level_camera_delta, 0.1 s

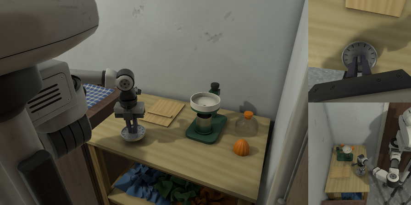R -124 542 729, 1 100 1, 99 -1 -12, 13. Base. Camera 593, -3 50 87, 100 7 0

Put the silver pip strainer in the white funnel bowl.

R519445501500500500493 B500500500
